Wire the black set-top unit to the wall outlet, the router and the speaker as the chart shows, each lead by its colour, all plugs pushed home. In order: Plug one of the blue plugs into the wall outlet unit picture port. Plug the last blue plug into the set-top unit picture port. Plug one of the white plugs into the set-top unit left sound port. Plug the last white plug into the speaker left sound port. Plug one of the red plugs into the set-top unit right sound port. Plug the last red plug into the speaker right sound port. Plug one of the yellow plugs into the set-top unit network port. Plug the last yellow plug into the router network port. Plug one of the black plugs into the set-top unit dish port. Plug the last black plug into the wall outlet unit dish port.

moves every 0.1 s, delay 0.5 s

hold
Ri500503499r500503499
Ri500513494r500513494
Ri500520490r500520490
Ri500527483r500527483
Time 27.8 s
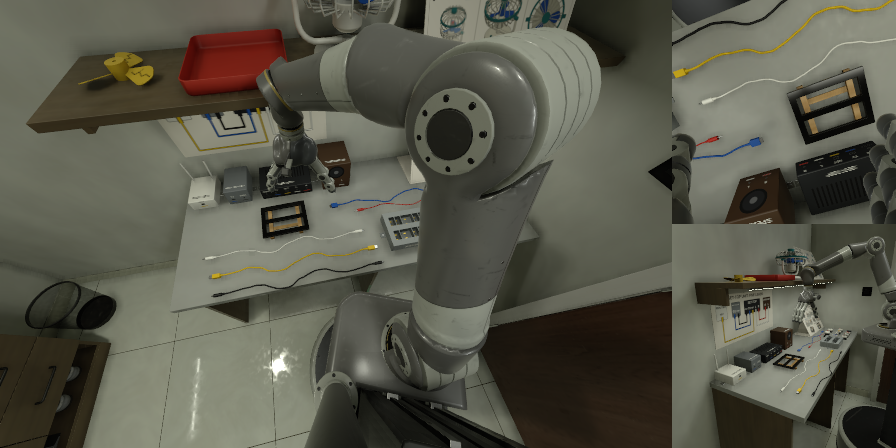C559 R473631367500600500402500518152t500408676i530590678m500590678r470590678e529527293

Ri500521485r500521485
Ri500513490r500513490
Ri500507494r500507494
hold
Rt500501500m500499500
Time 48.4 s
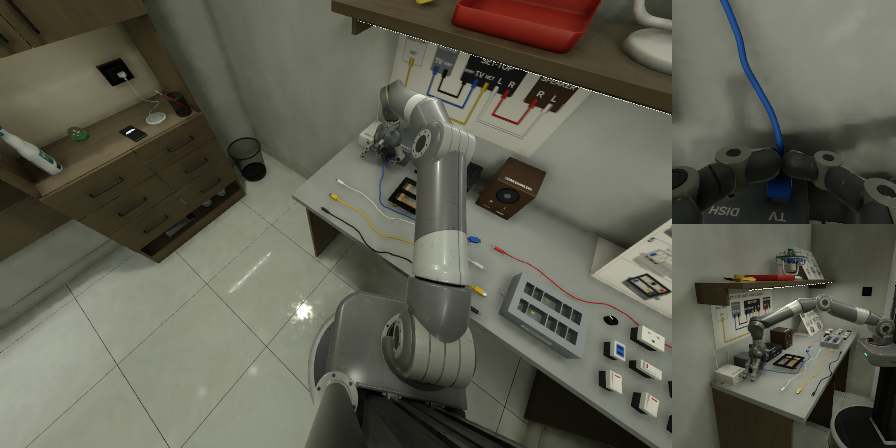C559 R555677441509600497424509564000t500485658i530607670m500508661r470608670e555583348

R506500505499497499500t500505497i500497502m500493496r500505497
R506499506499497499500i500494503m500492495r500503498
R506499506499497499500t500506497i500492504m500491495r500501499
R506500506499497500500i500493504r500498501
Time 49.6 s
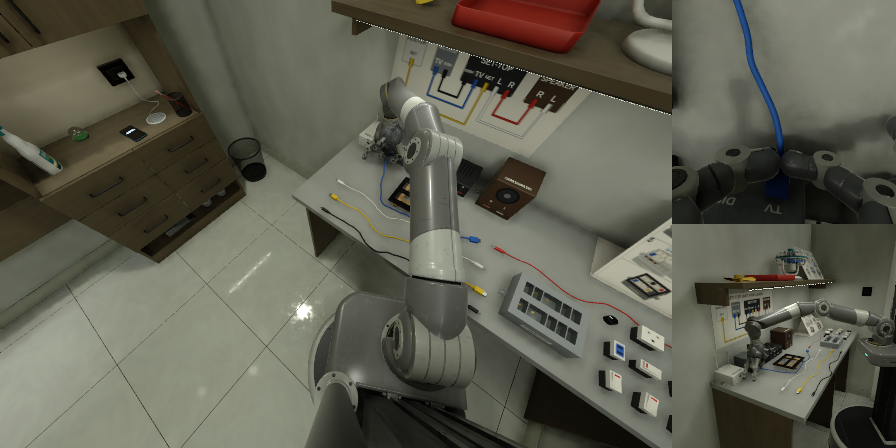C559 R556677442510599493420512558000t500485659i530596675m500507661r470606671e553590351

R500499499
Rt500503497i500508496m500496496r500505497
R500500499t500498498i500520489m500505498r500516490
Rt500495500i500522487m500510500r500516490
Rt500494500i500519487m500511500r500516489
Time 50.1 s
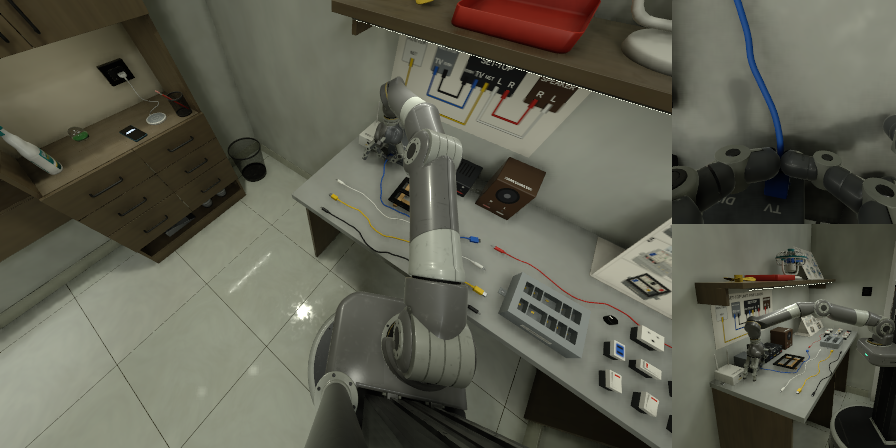C559 R556677442510599493419512558000t500485659i530595676m500507661r470601674e553589350

R499499500i500513490m500507501r500512490
R499500500
R500500500t500499500
R501499499
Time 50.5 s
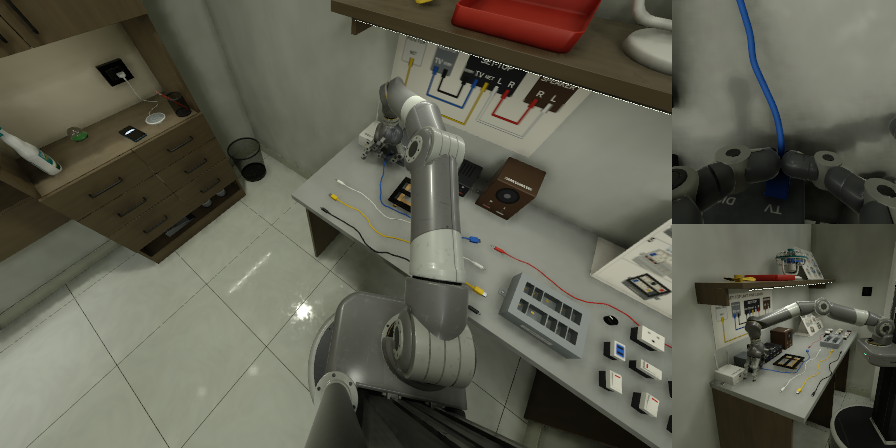C559 R555677441510599494419512557005t500483657i530612667m500511659r470613667e553588349

R498490497500501500500
R495480493500503500500t500497500m500503500
R491473483500508501500
R491472473501512501500m500503500
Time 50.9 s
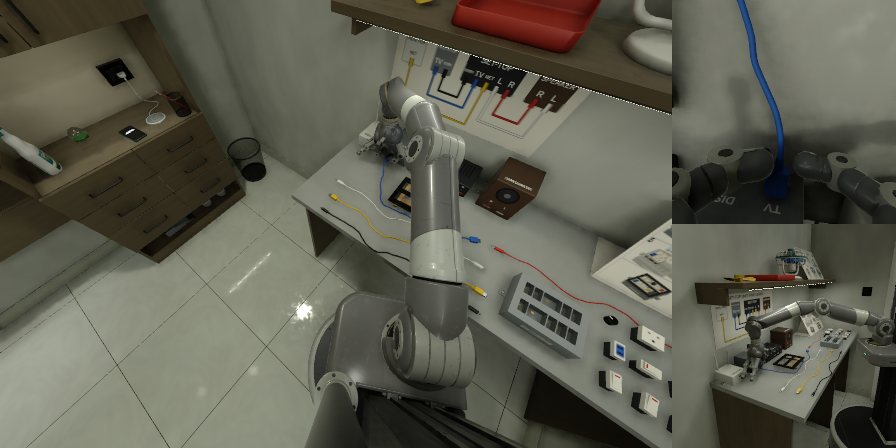C559 R555677442510599494419512557016t500479658i530624657m500518660r470624657e553588349

R504479465501514501500
R519489459501515502500e524457470
R530496456501516502500
R536498453501517502500
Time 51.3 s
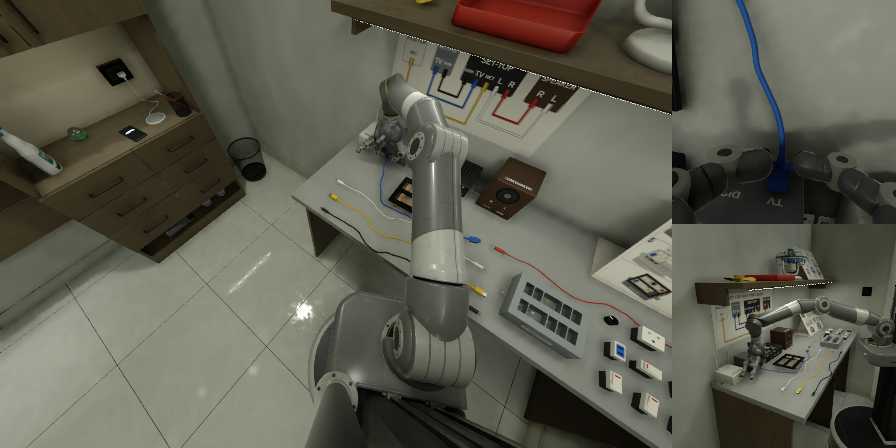C559 R554671439509599493421512560018t500478658i530625657m500520660r470624657e554579346

R537498451501518502500
R539499451501518502500
R539499451501518502500
R539500451501519501500
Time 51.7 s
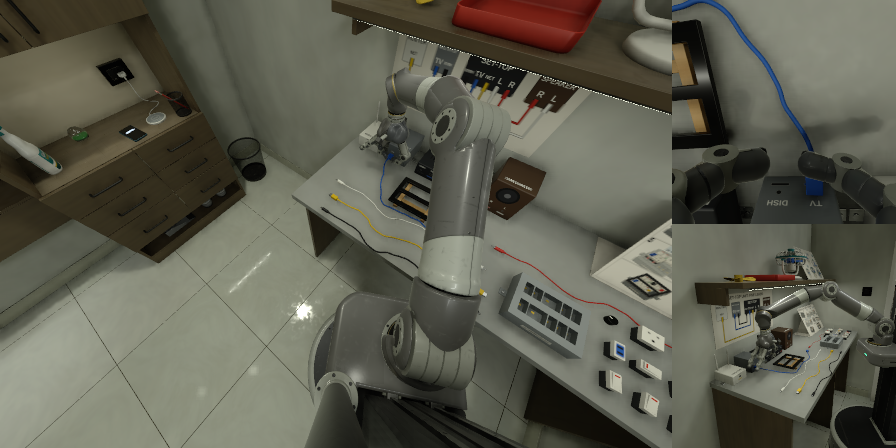C559 R557663423506600494436508576022t500476658i530625657m500522660r470625657e562558332

R540501452501519501500
R540502453501518501500
R540503453501517500500
R539504452502517500500
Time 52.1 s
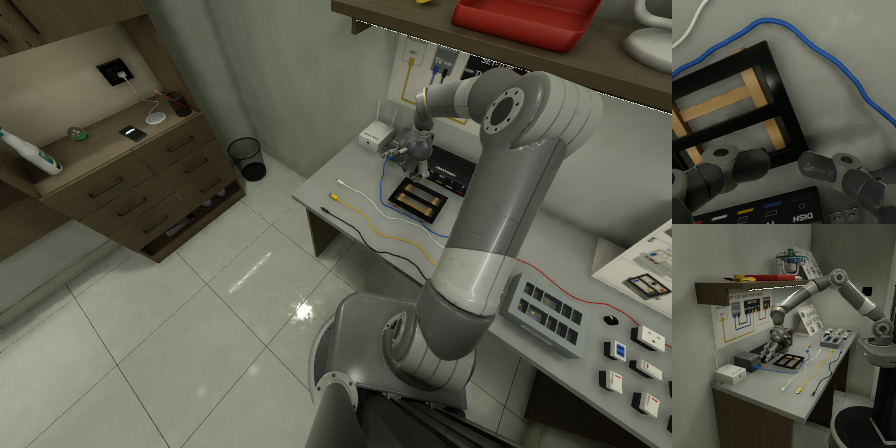C559 R576663399502600497462504593022t500476658i530625657m500522660r470625657e570544316

R539506453502516500500
R540507453501515500500
R537507456501514500500
R533506461501513500500
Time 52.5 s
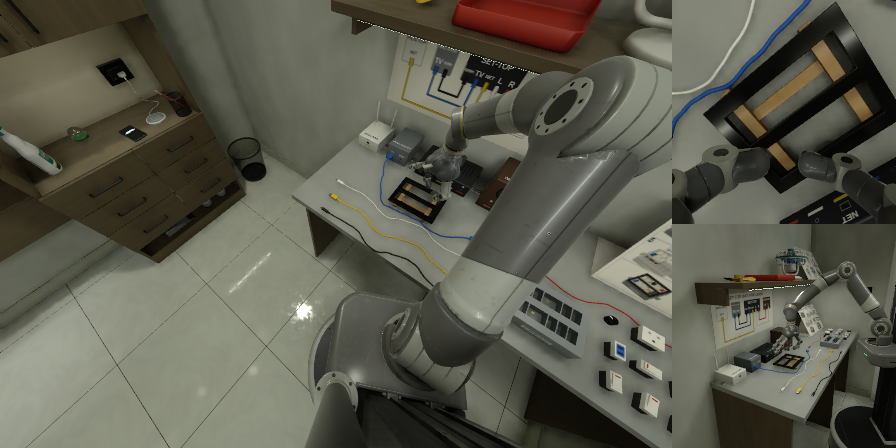C559 R592664380500600499487501599022t500476658i530625657m500522660r470625657e572536301

R527505469501511500500
R520504477500508499500
R511502486500504499500
R504500494
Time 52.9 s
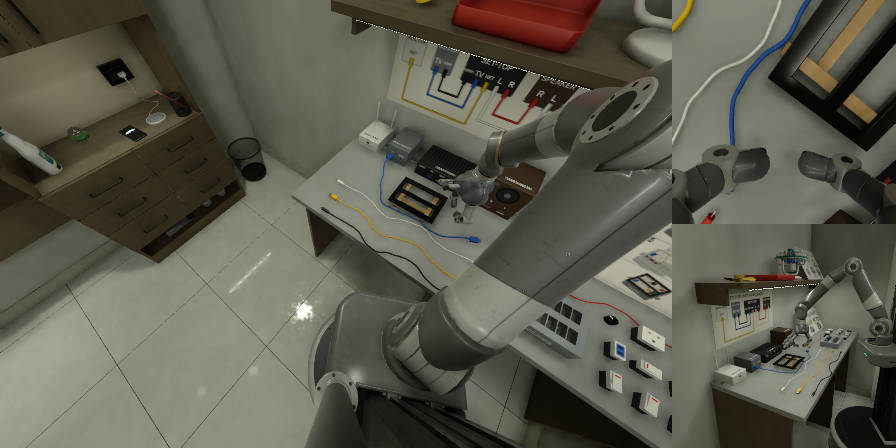C559 R611667357500600502514498599022t500476658i530625657m500522660r470625657e575532291

R501500499
hold
hold
R500506501
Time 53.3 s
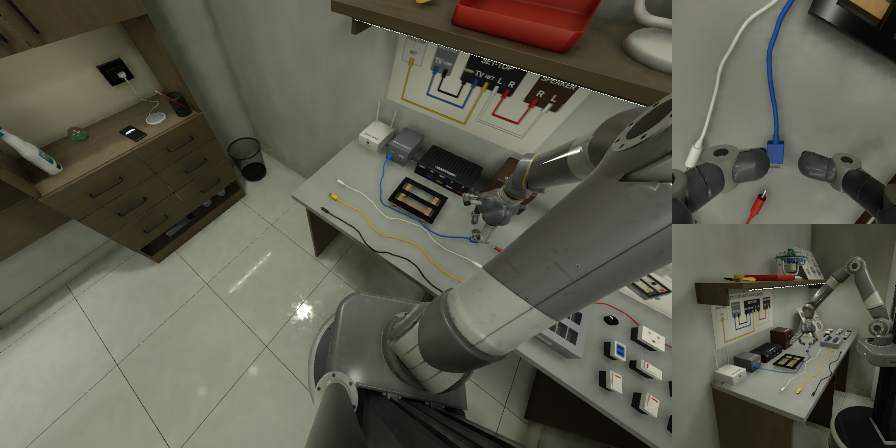C559 R620668346501600504526496596022t500476658i530625657m500522660r470625657e576531287

R500516502499499500500
R500523502
R500526501500499500500
R500523500e515510508
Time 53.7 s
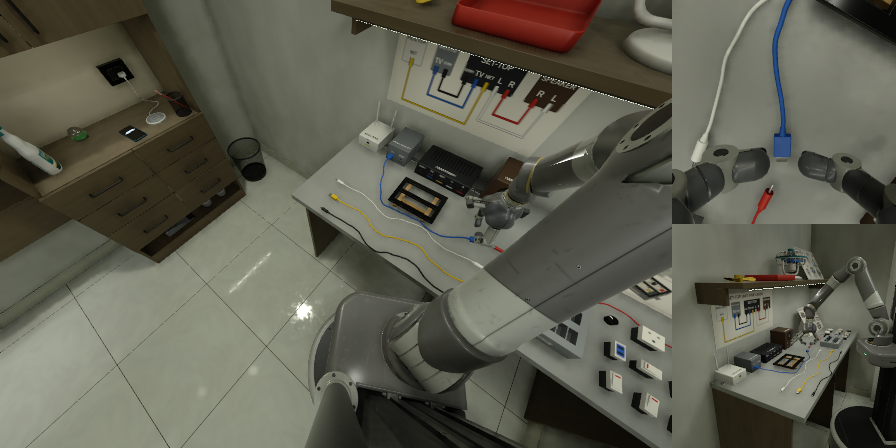C559 R620669346501600504526496597022t500476658i530625657m500522660r470625657e576531286

R500518500
R500513500
R500510500
R500506500
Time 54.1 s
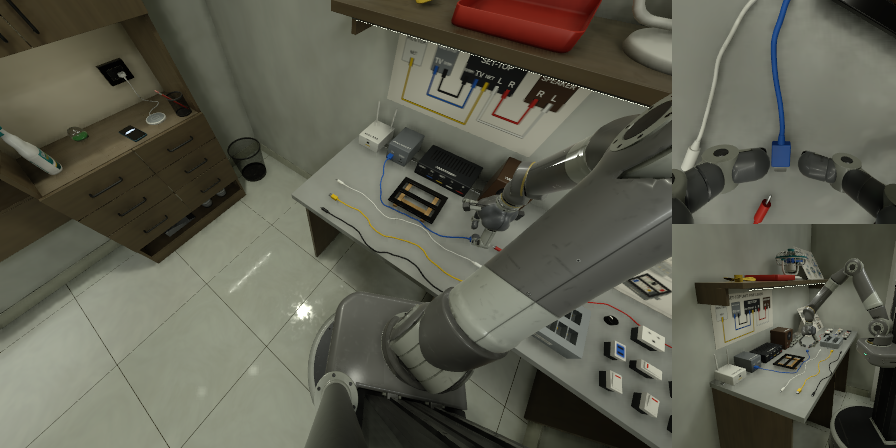C559 R620678346501600503525497597022t500476658i530625657m500522660r470625657e581535291

hold
hold
Rt500505501m500495500
R500501500
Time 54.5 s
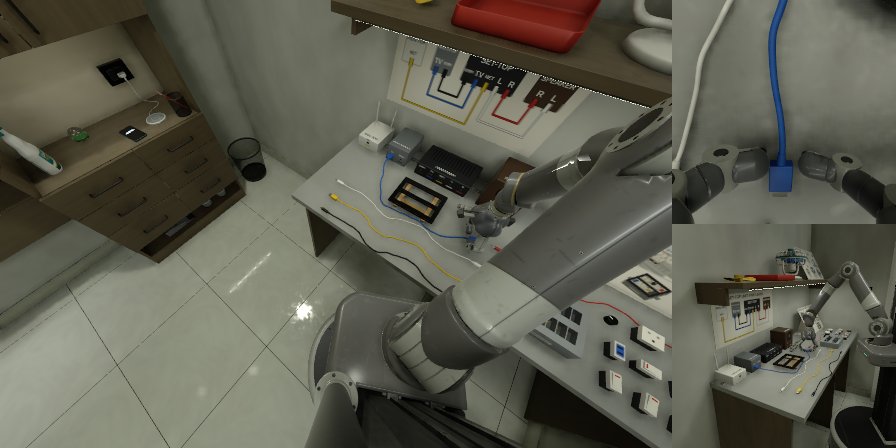C559 R620684347501600503524497597022t500476658i530625657m500522660r470625657e585538294

Rt500505501m500495500
Rt500504501m500495500
Rt500503500m500495500
Rt500503500m500495500
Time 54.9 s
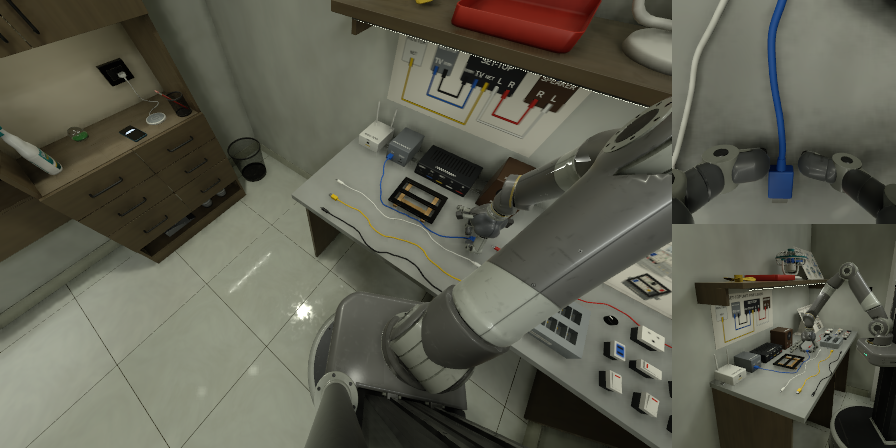C559 R620685347501600503524497597020t500477657i530625657m500521660r470625657e585538294

Rt500503500m500495500
Rt500503501m500495500
Rt500504501m500495500
Rt500499500m500499499
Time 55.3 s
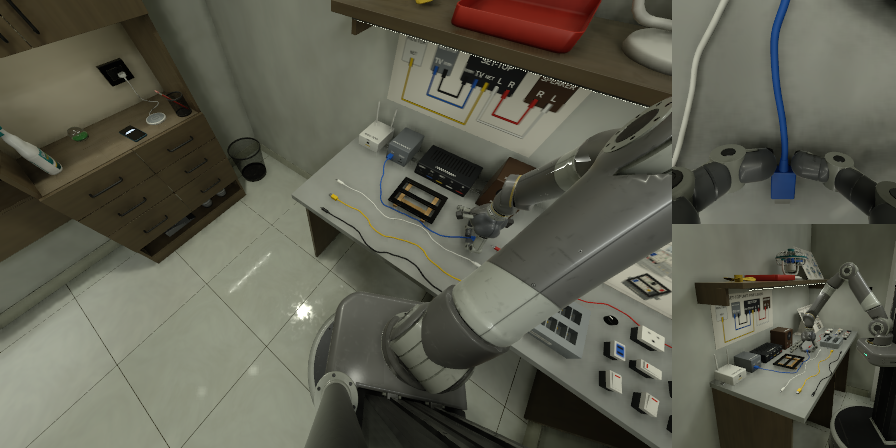C559 R620685347501600503524497597007t500483658i530625657m500514660r470625657e585538294

Rt500502499i500499501m500496498r500499502
Rt500503498i500496503m500493496r500495504
Ri500494505r500493506
Ri500494505m500494497r500492506
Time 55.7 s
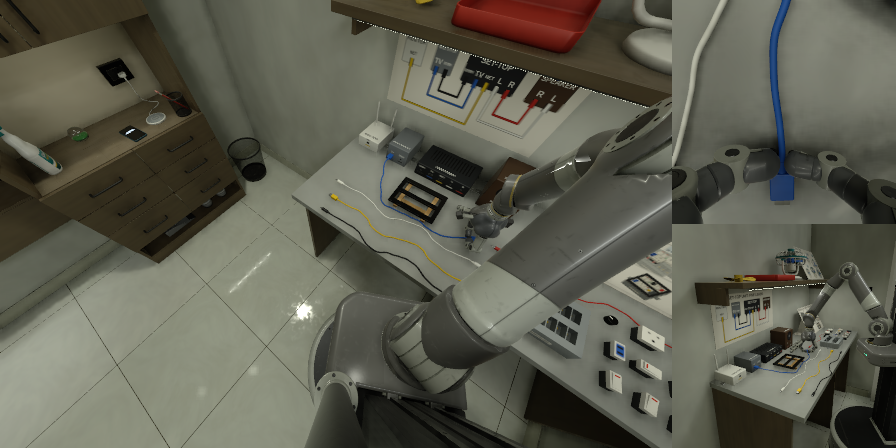C559 R621684347501600503524497597002t500485658i530625657m500510661r470625657e585538294

Ri500492506r500493505
Rr500493505
Ri500495504r500495504
Ri500494504r500495504
R498498499i500496503r500494504
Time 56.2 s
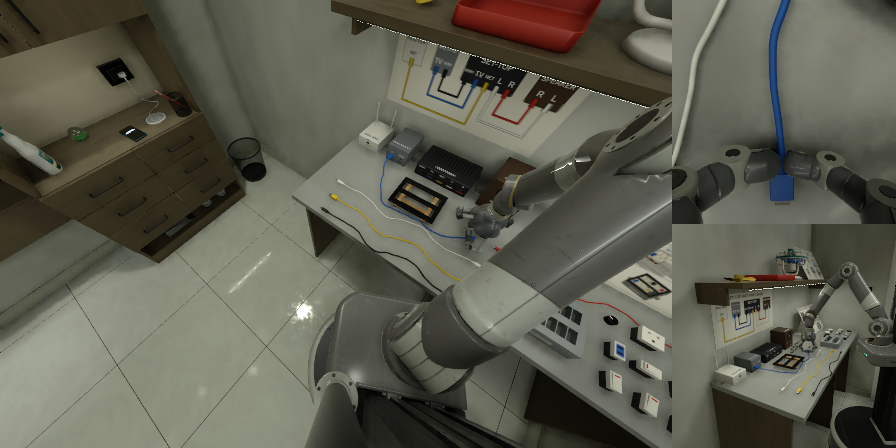C559 R620685347501600503524497597001t500485657i530618663m500509660r470617663e585538294

R497495499
R496493499
R496491499
R497489499
